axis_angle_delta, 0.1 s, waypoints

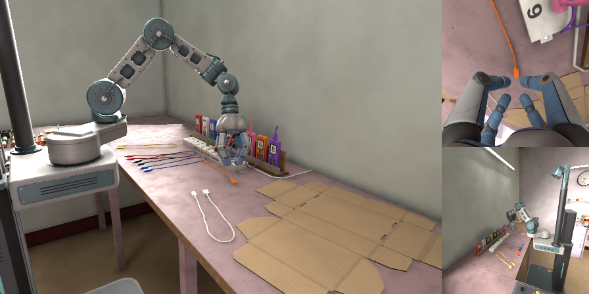R 516 -174 79, -15 -33 -93, 37 -89 25, 32, tips 0 -25 157, 25 0 158, 0 25 157, -26 0 158. Base. Camera -42 -921 416, 54 79 -30, 83 -56 1

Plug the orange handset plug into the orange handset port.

position: -0.3 -1.7 -0.5; rotation: -0.66 0.25 0.71 7.4; gripper: 3.3; thumb: 0.0 0.0 0.0; index: 0.0 0.0 0.0; middle: 0.0 0.1 0.0; ring: 0.0 0.0 0.0
base: -0.1 0.0 0.0
